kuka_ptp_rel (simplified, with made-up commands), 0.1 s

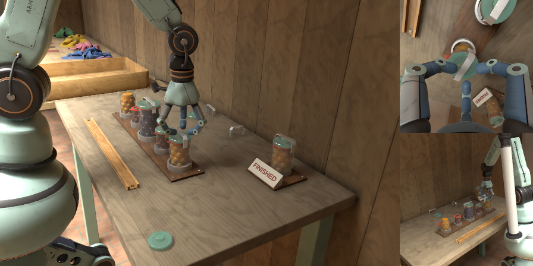R joints 17 5 126 5 39 -20, 331 -101 114, 1 0 -100, 100 0 1, 34, tips 0 -26 133, 22 13 132, -21 12 132. Torso joints 216. Base. Camera -39 -840 491, 45 79 -42, 87 -49 2

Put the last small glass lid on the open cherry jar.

PTP_REL {A1 0.09, A2 -0.53, A3 -0.15, A4 -0.04, A5 0.68, A6 -0.02}
GRIP(31.2)
SET_middle({middle_x 0.5, middle_y -1.0, middle_z 0.0})
